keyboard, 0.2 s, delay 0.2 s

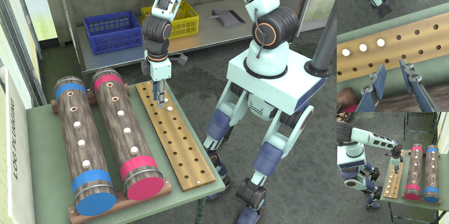R -37 780 840, -1 100 0, 34 0 -94, 32. Base. Camera 887, 0 71 70, 100 0 0

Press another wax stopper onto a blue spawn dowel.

> d12 f17 w10
